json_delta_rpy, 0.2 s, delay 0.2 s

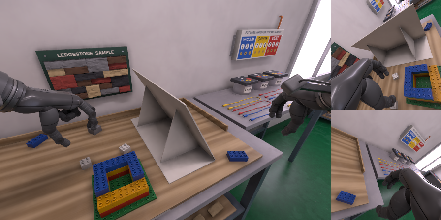R 526 -304 200, 22 -3 -97, 96 -14 23, 50, tips 15 14 124, 24 79 125, 7 79 125, -10 40 66, -22 39 59. L 449 228 209, 13 -7 -99, -85 51 -15, 50, tips 15 -15 124, 24 -79 125, 6 -80 125, -10 -40 66, -22 -39 60. Base. Camera 175 4 426, 88 4 -48, 4 -100 -1

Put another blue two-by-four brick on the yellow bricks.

{"right": {"position": {"x": 19.3, "y": 15.6, "z": -39.9}, "rotation": {"roll": 0.1, "pitch": 4.0, "yaw": 3.3}}, "left": {"position": {"x": 0.3, "y": 26.3, "z": 28.1}, "rotation": {"roll": -1.6, "pitch": -4.6, "yaw": 10.9}}}
